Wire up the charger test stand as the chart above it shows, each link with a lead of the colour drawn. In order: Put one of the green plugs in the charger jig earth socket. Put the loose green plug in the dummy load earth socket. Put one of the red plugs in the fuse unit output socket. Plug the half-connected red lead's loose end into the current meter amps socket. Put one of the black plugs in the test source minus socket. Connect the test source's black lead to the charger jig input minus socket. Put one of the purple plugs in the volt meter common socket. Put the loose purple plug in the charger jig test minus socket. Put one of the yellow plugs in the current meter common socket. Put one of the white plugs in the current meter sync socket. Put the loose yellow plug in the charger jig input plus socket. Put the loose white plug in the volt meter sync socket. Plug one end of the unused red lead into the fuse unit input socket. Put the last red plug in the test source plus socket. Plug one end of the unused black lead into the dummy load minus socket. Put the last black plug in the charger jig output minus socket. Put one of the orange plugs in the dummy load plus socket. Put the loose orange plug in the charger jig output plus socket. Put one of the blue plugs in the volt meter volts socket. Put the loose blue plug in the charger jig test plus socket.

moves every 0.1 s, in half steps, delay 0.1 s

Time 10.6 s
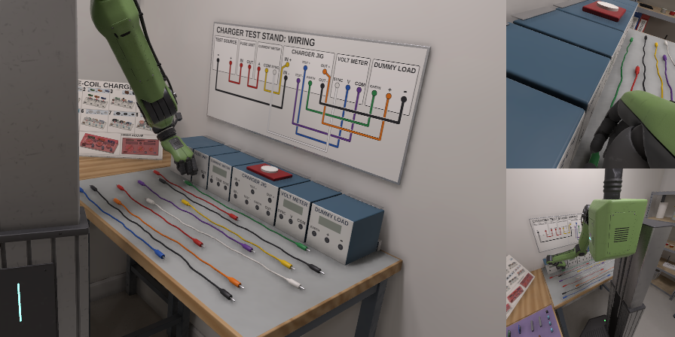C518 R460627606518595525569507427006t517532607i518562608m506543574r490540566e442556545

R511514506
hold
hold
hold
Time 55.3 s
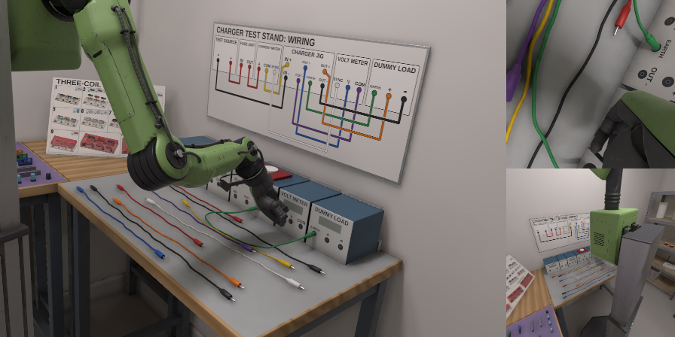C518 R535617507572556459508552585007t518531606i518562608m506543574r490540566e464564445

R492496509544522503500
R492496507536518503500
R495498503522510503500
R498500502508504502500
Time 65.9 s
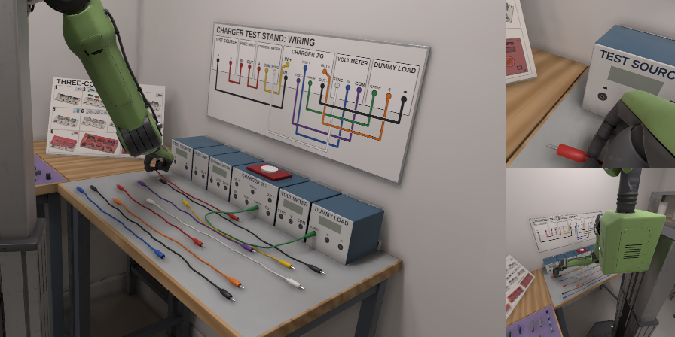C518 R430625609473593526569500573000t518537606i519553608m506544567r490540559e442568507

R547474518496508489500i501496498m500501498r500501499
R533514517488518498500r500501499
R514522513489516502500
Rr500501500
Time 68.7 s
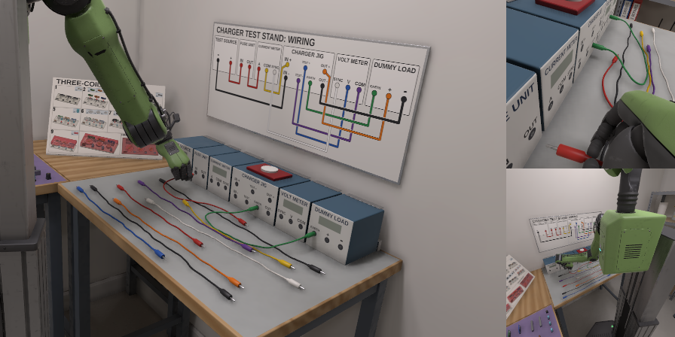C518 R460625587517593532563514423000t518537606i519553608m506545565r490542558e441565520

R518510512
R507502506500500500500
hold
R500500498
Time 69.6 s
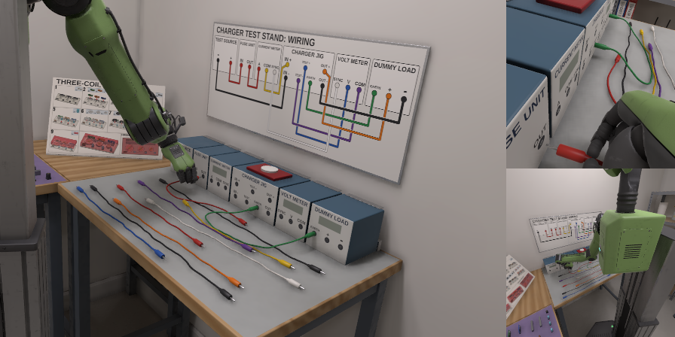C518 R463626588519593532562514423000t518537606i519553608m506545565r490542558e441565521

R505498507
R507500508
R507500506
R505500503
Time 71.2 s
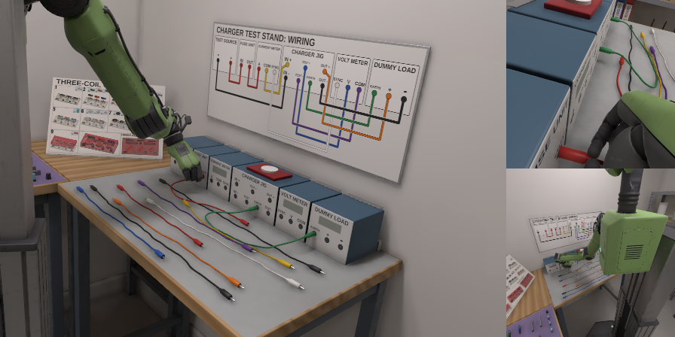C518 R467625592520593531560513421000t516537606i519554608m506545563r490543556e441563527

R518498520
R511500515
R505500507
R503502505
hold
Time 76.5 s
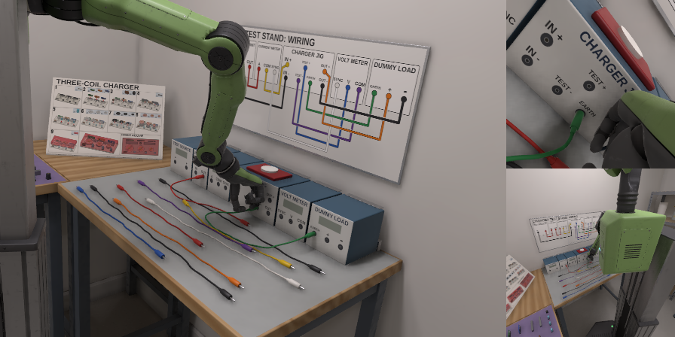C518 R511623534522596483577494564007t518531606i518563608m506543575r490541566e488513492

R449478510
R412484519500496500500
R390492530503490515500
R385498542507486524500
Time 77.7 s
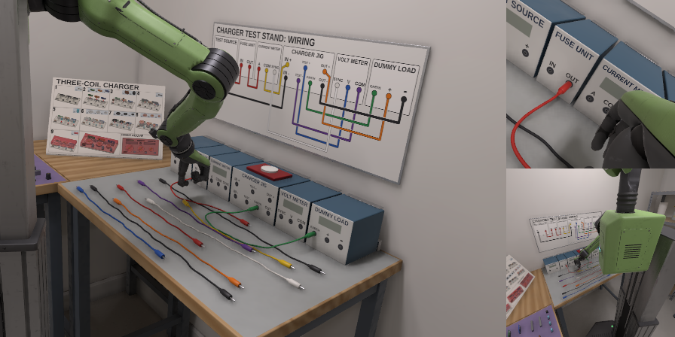C518 R463621566489599510568500573011t517529606i517565608m506543575r490541566e479533487

R461516502507514516500
hold
hold
R500500498500500500500
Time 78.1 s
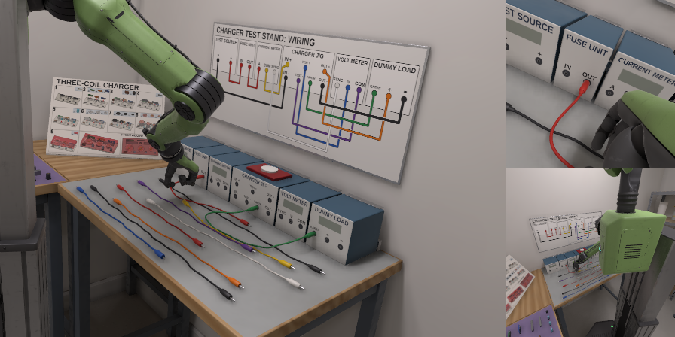C518 R456623567481597515574504567011t517529606i517565608m506543575r490541566e476539484

R500502498
R500508502
R499520506498500498500
R496530507496500497500
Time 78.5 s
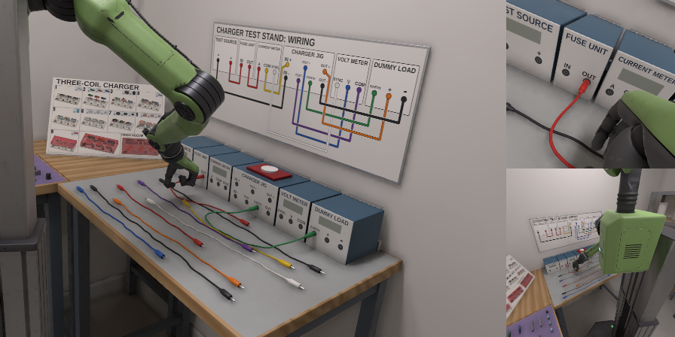C518 R456624567481597515574504567011t517529606i517565608m506543575r490541566e474541484

R494538509496500497500
R494536507496500499500
R495530503
R498518500
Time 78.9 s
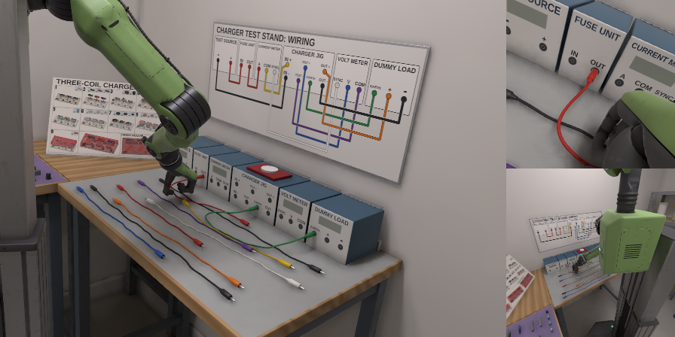C518 R455632568482598512574505567011t517529606i517565608m506543575r490541566e467549483

R500508500
hold
hold
Rt500501500i500499500
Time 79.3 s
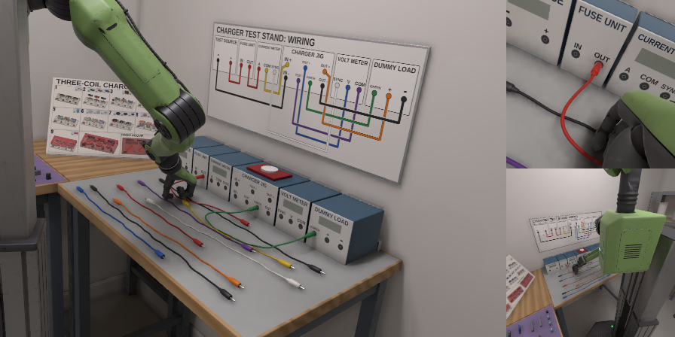C518 R455633568482598512574505567011t517529606i517565608m506543575r490541566e466550483

Rt500505500i500495500
hold
Ri500495500
Ri501495500
Rt500501500i500495500
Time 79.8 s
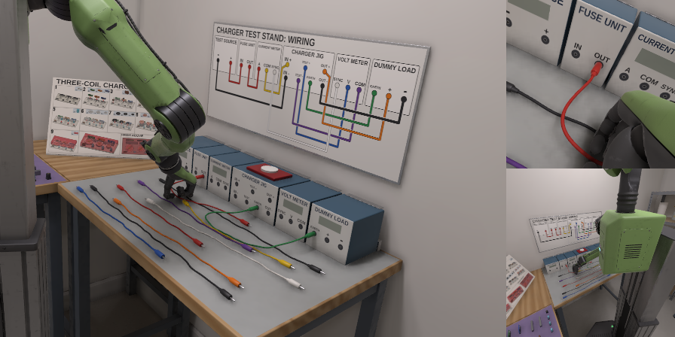C518 R455633568482598512574505567003t517534606i518559608m506543575r490541566e467550483

Rt501502500i501495500
Rt500503500i500495500
Rt500503500i501495500
Rt500503500i501495499
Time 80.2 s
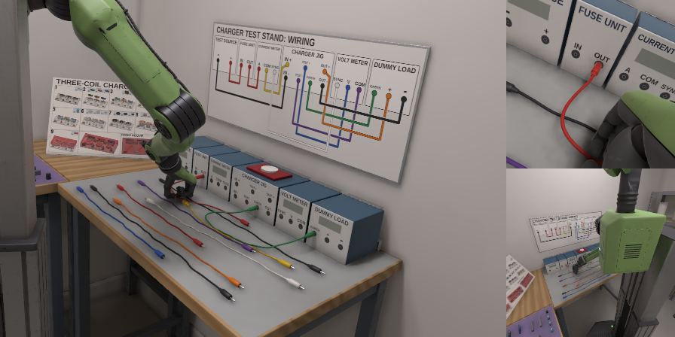C518 R455633568482598512574505567000t517536607i519554608m507543575r490541566e467550483

Rt500503500i501495499
Rt500504499i501495498
Rt500505499
Rt500503498i500497497m500500499r500500499
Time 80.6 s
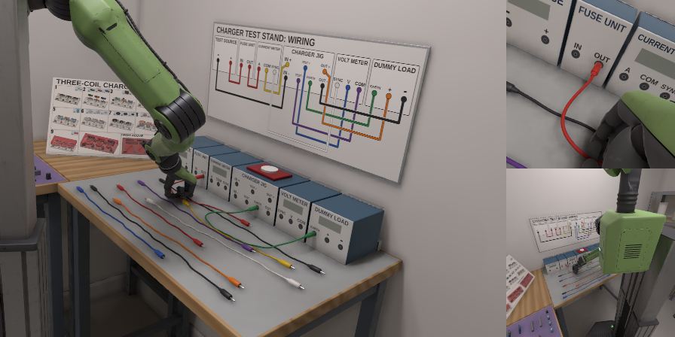C518 R455633568482598512574505567000t518537607i520552609m506543575r490541566e467550483

Rt501506497i501494496m500500497r500500497
Rt501509495i502491494
Rm500500497r500500497
R505492505504500503500m500500497r500500497
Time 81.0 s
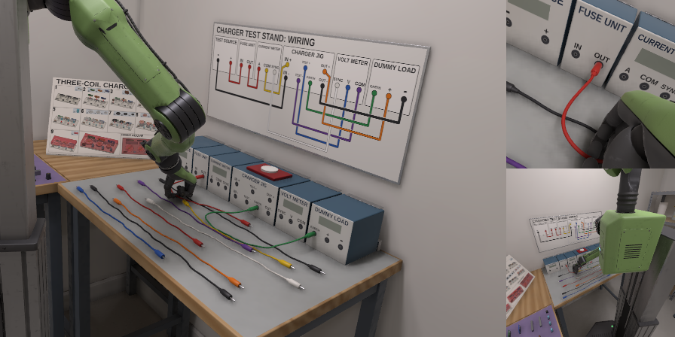C518 R455633568482598512574505567000t518538607i519551608m507543571r490541563e467550483

R513480515511500506500m500500497
R516462532518502514500m500500497r500500497
R514446550526506522500m500500497
R498444569528516524500m500500497r500501497
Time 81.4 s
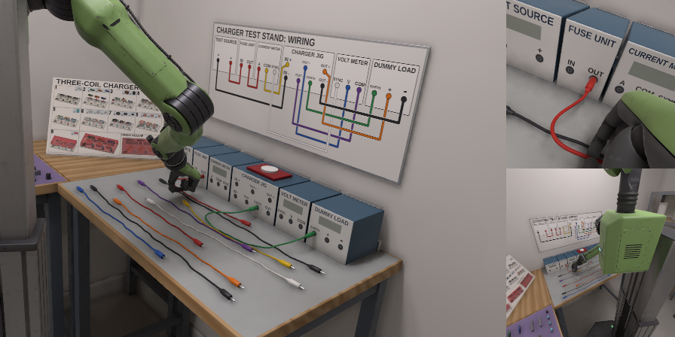C518 R458626574474594524575504566000t518538607i519551608m507544568r490541560e473543486

R477452583524528523500m500500497r500501497
R459476571511538515500m500500497
R453502539494544507500r500501498
R456520507483542505500m500501498
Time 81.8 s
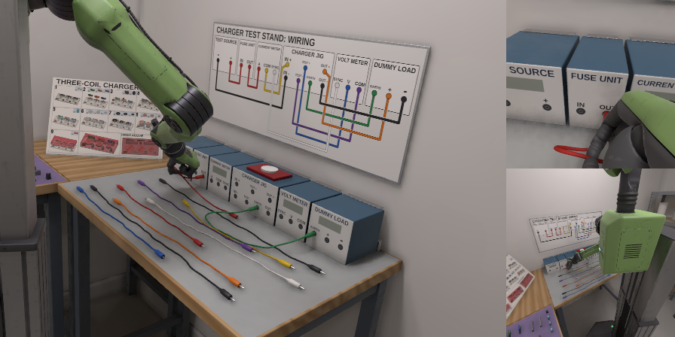C518 R451621588471588538588508547000t518538607i519551608m507544564r490542557e465552491

R459524490477538503500r500501499
R467522483479530504500
R471518484481522504500
R480512488487514501500
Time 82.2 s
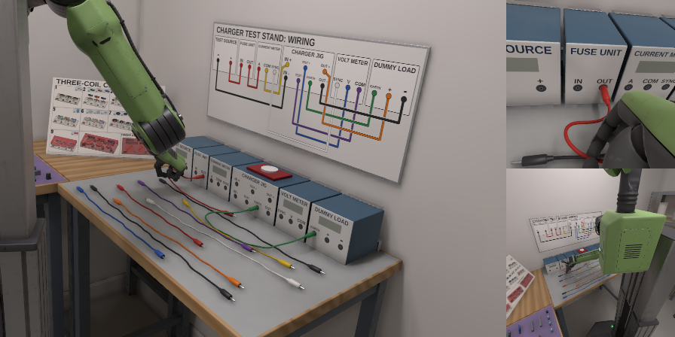C518 R444626585476592531596516524000t518538607i519551608m507545563r490543556e453563494

R489506494494506501500
R496502497
hold
hold
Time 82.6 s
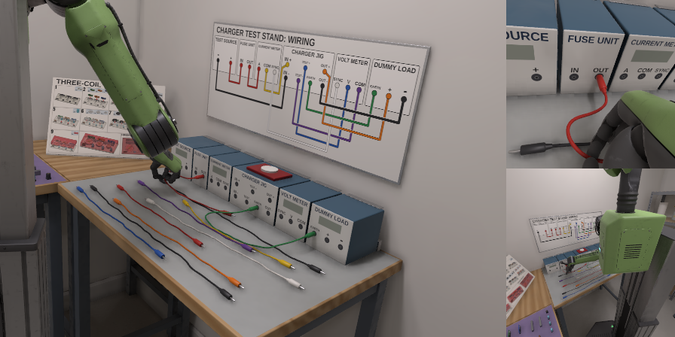C518 R443626584477593528596518521000t518538607i519551608m507545563r490543556e452564495

Rt500507496i501494496m500500501r500500501
Rt500501498i500501498m500501504r500498505
Rt500496499i499508499m499499508r500499505
Rt500494500i499510500m499499509r500497507
Rt500493501i499510501r500499506
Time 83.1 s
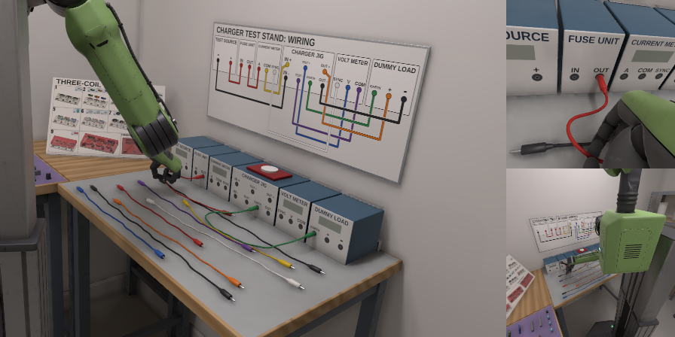C518 R443626584477593528596518521000t518536605i519556607m506544569r490541560e452564495

Rt500496501i500505501m500499503r500499505
Rt500499500i500501500m500500502
hold
R513488495499496494500
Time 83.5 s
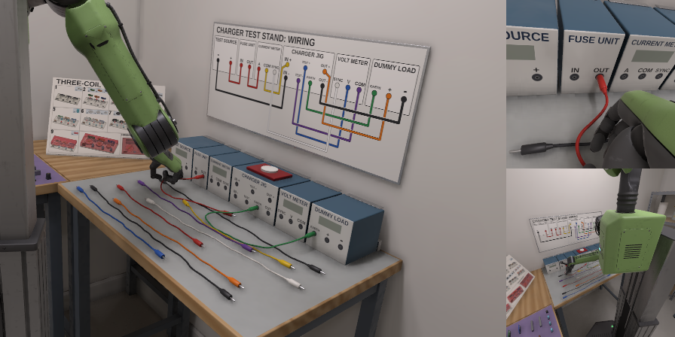C518 R443626584477593528596518521007t518531606i518563608m506543574r490540566e452564495

R533470487499490487500
R561464472497480477500
R584472460494468470500
R592484452488460469500
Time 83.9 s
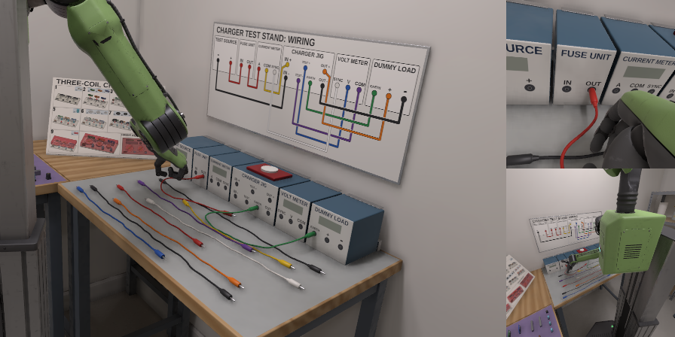C518 R452621580485596525595507531007t518532606i518563608m506544574r490540566e463554492

R588490449482458468500
R578492449478460469500
R572494450476460470500
R566496446473460472500
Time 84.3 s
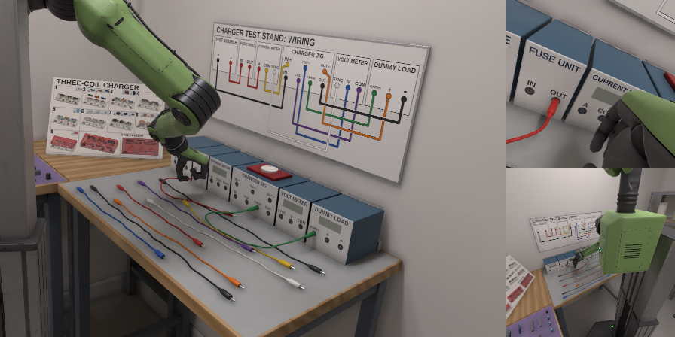C518 R470619569501599510582493557007t518532606i518563608m506544574r490540566e478537490

R563496444469462471500
R563500442469462473500
R568504440468462477500
R569512445472466486500
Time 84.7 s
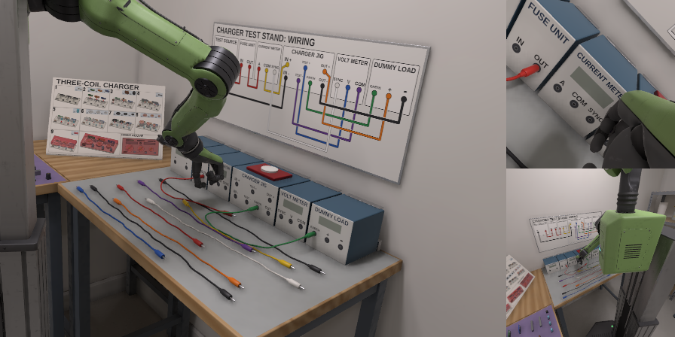C518 R484619557520598492561494579007t518532606i518563608m506544574r490540566e485520494

R565520452478476496500
R554522464487486505500
R540518476494496509500
R523510486498500508500
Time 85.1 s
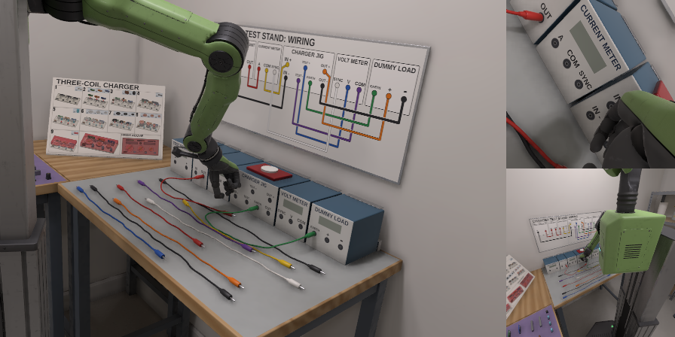C518 R497622548523596483548504588007t518532606i518563608m506544574r490540566e488512497

hold
R500500500500500502500
hold
hold
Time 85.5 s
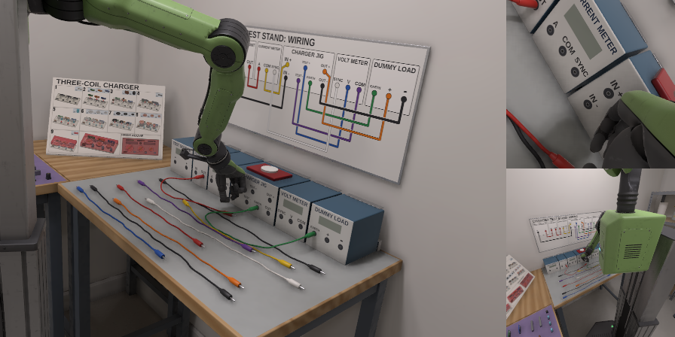C518 R498623547521596483548506588007t518532606i518563608m506544574r490540566e488512497

hold
R498504502
R493512503502498498500
R491520506
R488524508502496498500
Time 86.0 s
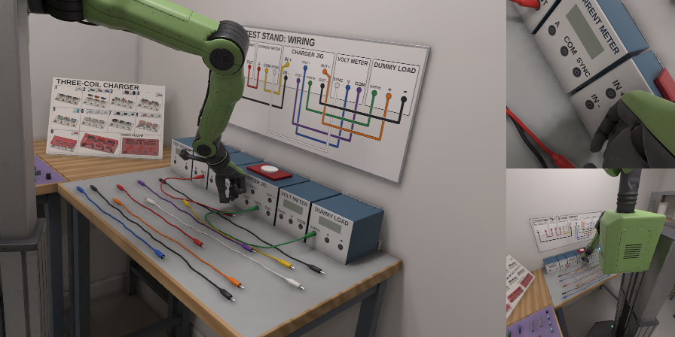C518 R498625548521596483547505588007t518532606i518563608m506544574r490540566e487517493

R484528509
R482530508
R486530507500498500500
R489526506
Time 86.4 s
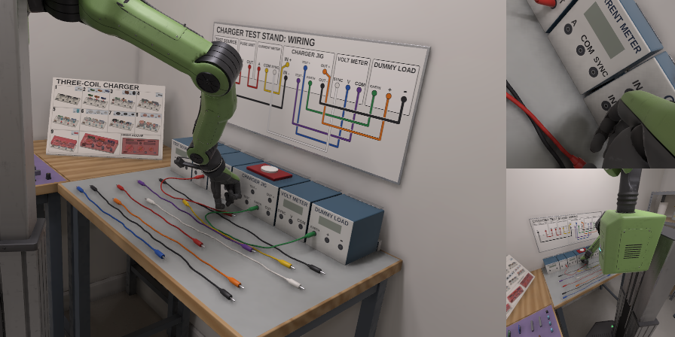C518 R495631549522596484546504589007t518532606i518563608m506544574r490540566e482528487

R491522504
R493516503
R497508504
R498506502t501500501
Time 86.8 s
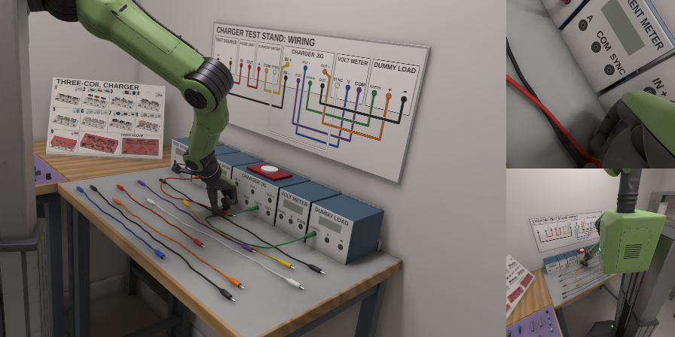C518 R493634550522596484545504589006t517532605i518562607m506544574r490540566e479533485

hold
Rt501500502
Rt502500502
Ri499499501
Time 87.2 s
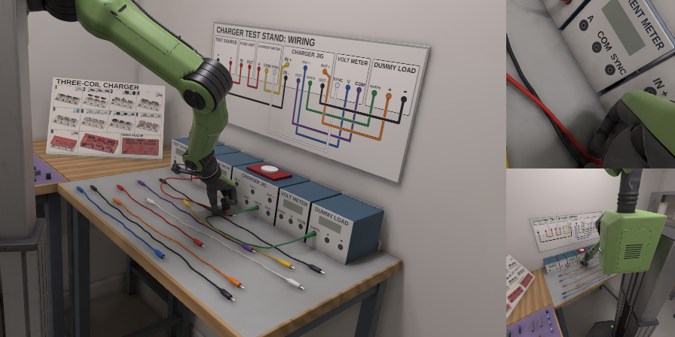C518 R493634550522596484545504589006t516532605i518562607m506544574r490540566e479533485

Rt502499502
Rt503499502
Rt502504501i501495500
hold
Rt502501500
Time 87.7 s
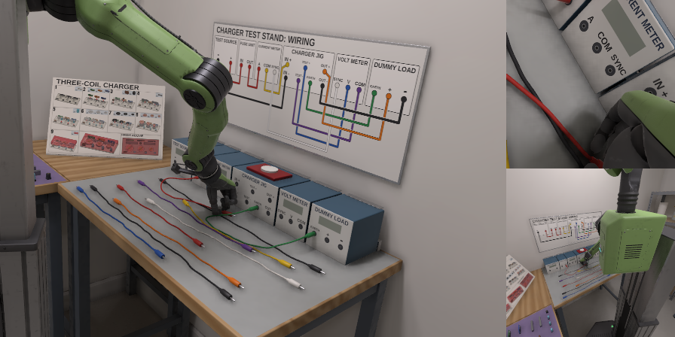C518 R493634550522596484545504589004t516533606i518560608m506544574r490540566e480533485

Rt501498500i500495500
Rt502498501
Rt502499501i500496501
Ri501496501
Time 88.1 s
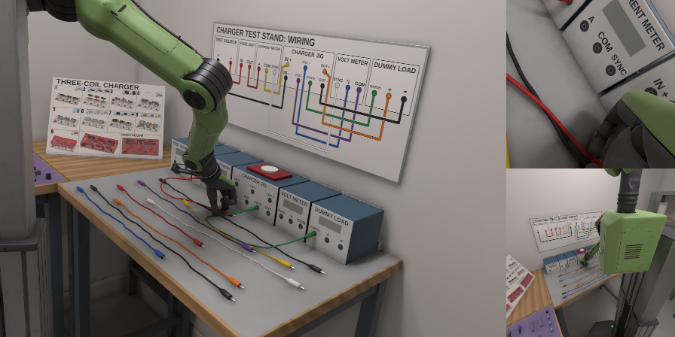C518 R493634550522596484545504589002t516532606i519555607m506544574r490540566e480533485

Ri501496501
Ri501496500
Ri500496500
Ri500496499
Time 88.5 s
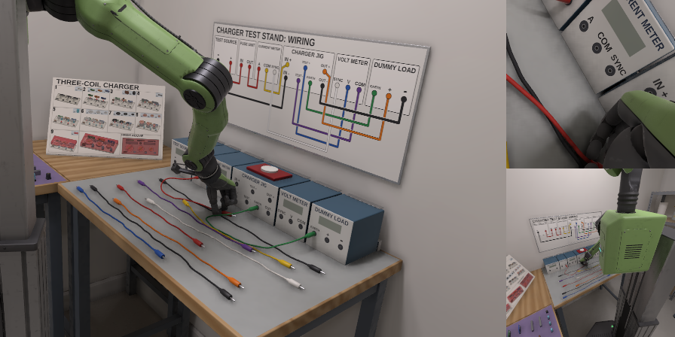C518 R493634550522596484545504589000t516532606i520551607m506544574r490540566e480533485

Rt502502500i500499500
Rt502505499i500496498m500500498r500501498
Rt502508497i501494496m500500497r500500497
R504498503t503508497i502493495m500500497
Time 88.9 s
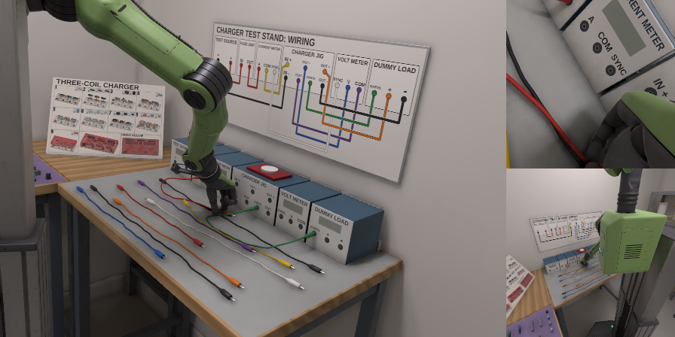C518 R493634550522596484545504589000t516534605i519550607m506544573r490541565e480533485

R504484501i502492495m500500497r500500497
R502468502498494498500t502507497m500500497r500500497
R494454507495482497500t501505499i501494497m500500497
R485450513493472494500t502503499i501496498m500500497r500500497
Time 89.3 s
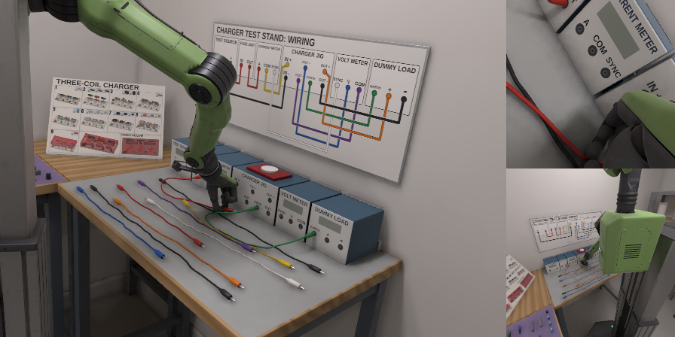C518 R493630550523596484543505590000t516535606i519550608m506544569r490540561e484524489

R479456520489462494500m500500497
R481466521485458493500i501495497m500500497r500501498
R484474517486460491500
R487478514488466491500
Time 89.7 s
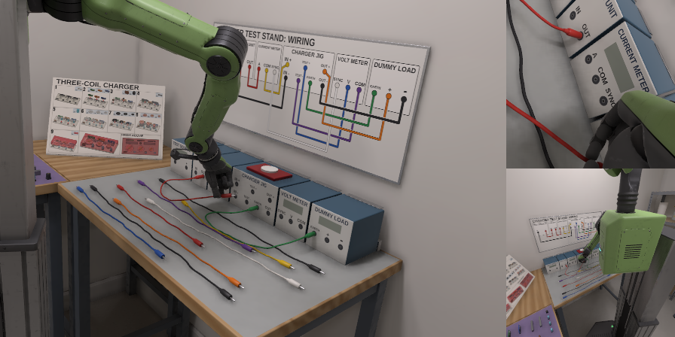C518 R490622554532593484518511598000t517535606i519550608m506544566r490541559e488512499

R488484508489470494500
R493488505491478496500
hold
R498498502
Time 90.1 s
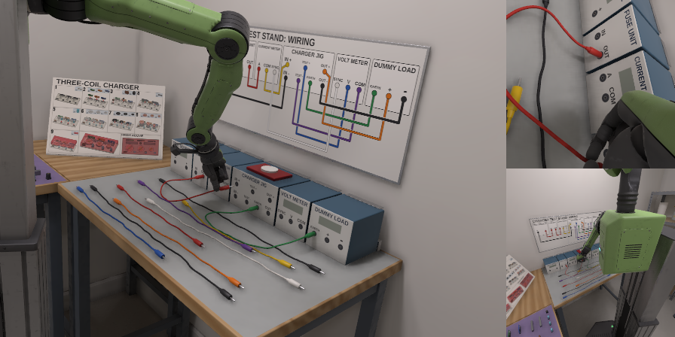C518 R488619556539591484500518598000t517535606i519550608m506544565r490541558e488507507

R498500500500500500500
hold
hold
R500500500
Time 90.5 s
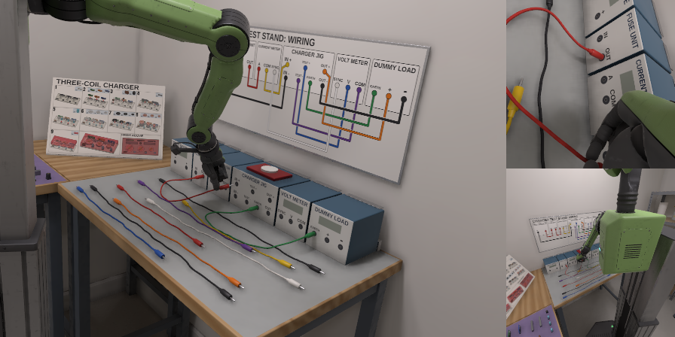C518 R488619556539591484500518598000t517535606i519550608m506544565r490541558e488507506

hold
B500500507
B500500520
B500500536
B500500551
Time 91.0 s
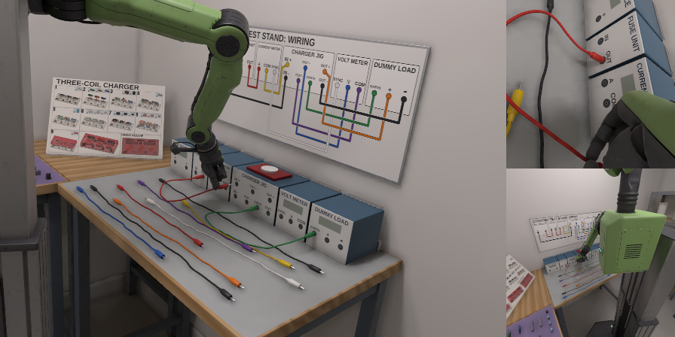C518 R485619560539591485496518598000t517535606i519550608m506544565r490541558e486507512

R495498503 B500500562
B500500571
B500500576
B500500577
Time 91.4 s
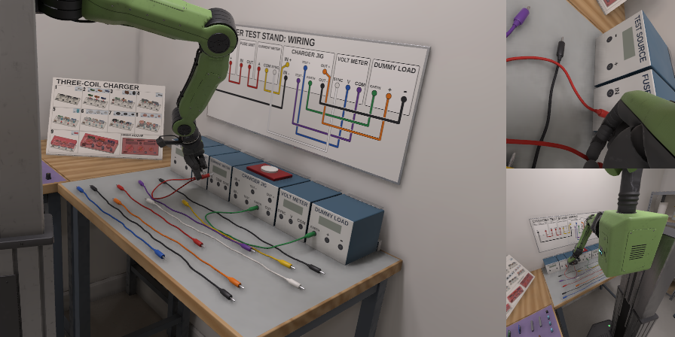C518 R466619580541591492479518596000t517535606i519550608m506544565r490541558e475507534

B500500575
B500500568
B500500559
B500500547
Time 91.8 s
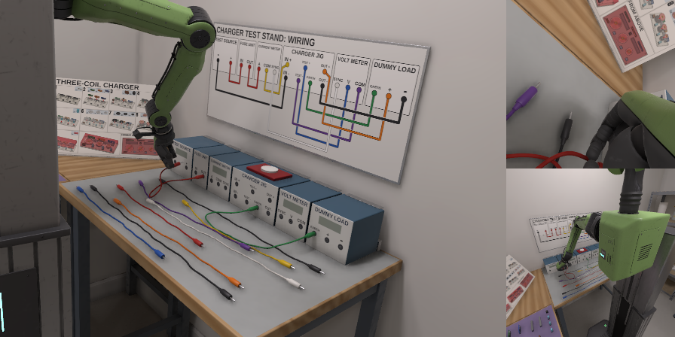C518 R441619597542591501460518590000t517535606i519550608m506544565r490541558e459506554

B500500532
R502502498 B500500516
R504502499 B494500501
B480500491
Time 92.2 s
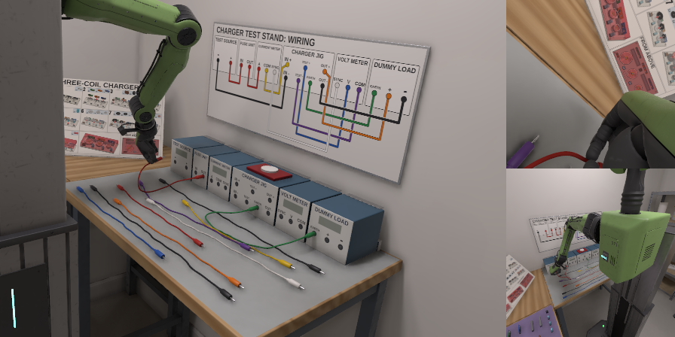C518 R430619602542591504452518586000t517535606i519550608m506544565r490541558e454507558

B464501483
B454501479
B454501480
B462500485
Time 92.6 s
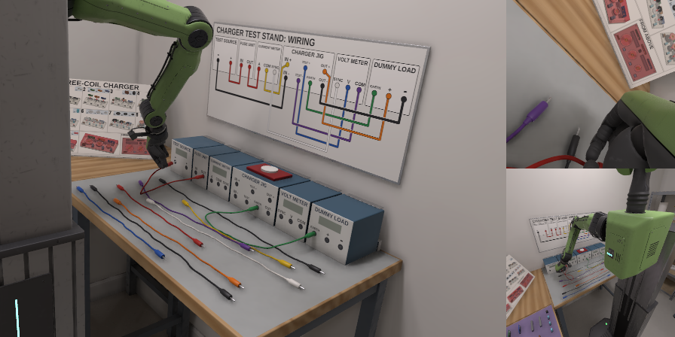C518 R447619588542591502457518588000t517535606i519550608m506544565r490541558e470507542

R493500505 B479500491
hold
hold
hold
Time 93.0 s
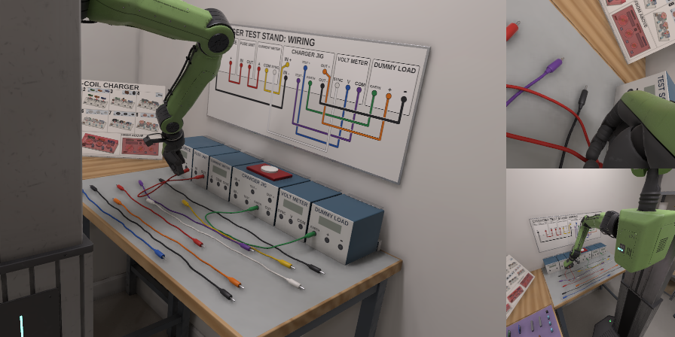C518 R455619581542591502458518589000t517535606i519550608m506544565r490541558e475507536

hold
hold
hold
hold
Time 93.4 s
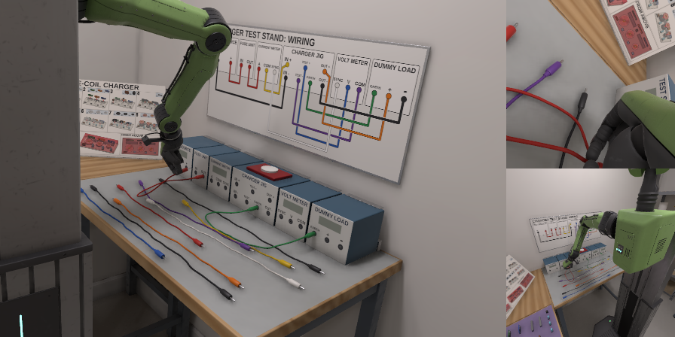C518 R455619581542591502458518589000t517535606i519550608m506544565r490541558e475507536

hold
hold
hold
R498500510497494504500
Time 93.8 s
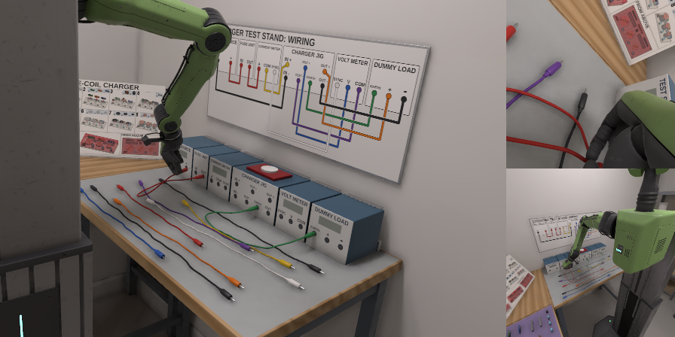C518 R454619582542591501458518589000t517535606i519550608m506544565r490541558e475507536

R493500523494486509500
R493502535491480514500
R497500536489476516500
R506498532488476518500
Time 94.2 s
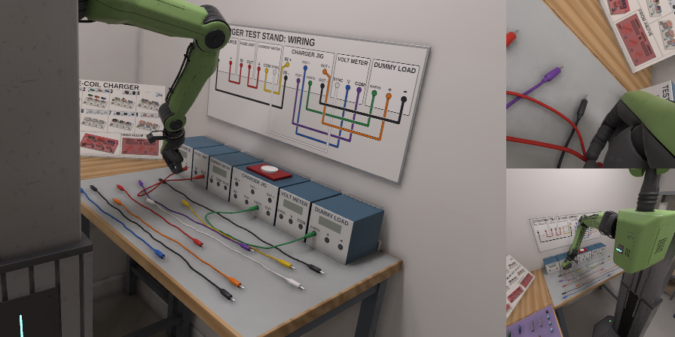C518 R453619586535594501448518583000t517535606i519550608m506544565r490541558e473504540

R514494523486478520500
R523496509485482521500t501505498r500501499
R531496490485484523500i501494496m500501499
R540504465482492527500t501506497i501493495m500501498r500501498
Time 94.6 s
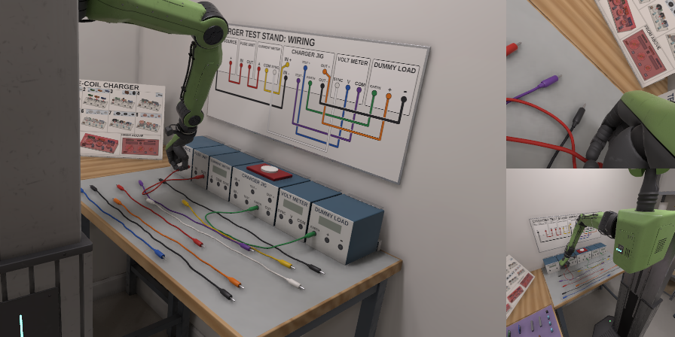C518 R456618590522597496434518573000t517535606i519550608m506544565r490542558e473504540

R546510446485500525500t502507497i502492495
R547524449497508516500t501508496i501492494
R544532466509512504500t501506498i499494496m500500499r500501499
R535532489513512495500t501504499i500495497
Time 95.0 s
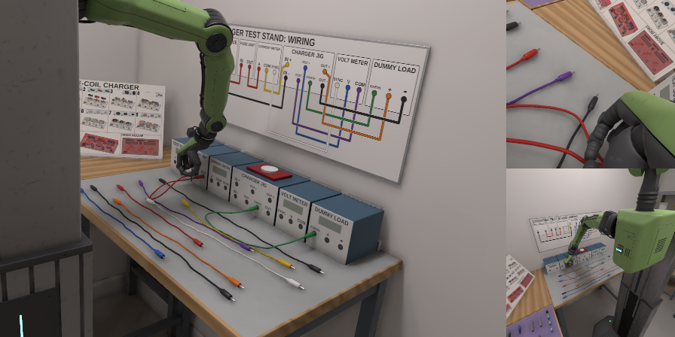C518 R465622581508599490432512573000t517535606i520550608m506545563r490543556e478511530

R527522506514510491500m500500501r500500501
R514512511
Rm500500502
hold
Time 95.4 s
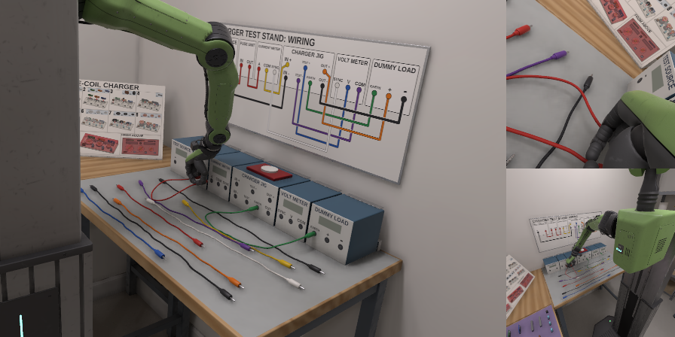C518 R470626581512599497437509577000t517535606i519550609m506545564r490543557e479515526

hold
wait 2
R502500500502498500500
R506500501504494503500
R507498504504496503500
